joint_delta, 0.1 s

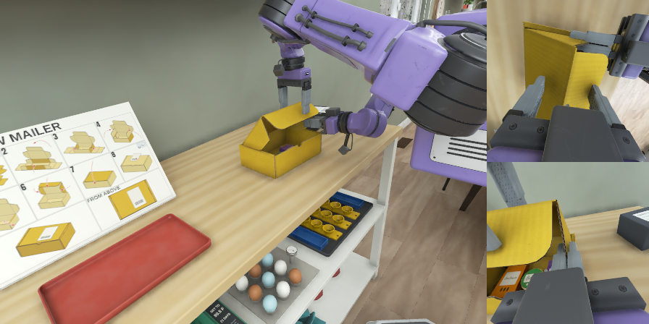R joints 88 39 54 124 -163 -105 150, 532 -115 109, 99 2 -14, 3 -100 2, 6. L joints 115 0 63 67 -28 -92 -6, 536 -45 176, -1 -1 -100, -100 2 1, 76. Torso joints 759. Base. Camera -9 668 423, 68 -59 -43, -69 -72 -10

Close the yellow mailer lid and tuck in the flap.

R501501499502500501500494 L515509479557419583511492 B500500500
